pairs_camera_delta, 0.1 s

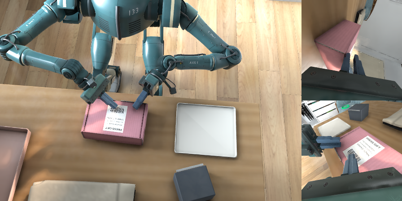R -143 18 1365, 71 64 31, -52 76 -38, 0. L -55 19 1362, -57 80 -17, -2 -23 -97, 12. Base. Camera 1315, 1 -45 -90

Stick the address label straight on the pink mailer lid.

R: position x=+20 y=+7 z=+1 rotation rx=+0.6 ry=-0.5 rz=+0.2 | L: position x=+0 y=+3 z=+3 rotation rx=+0.6 ry=+0.1 rz=-0.2 grip=+1
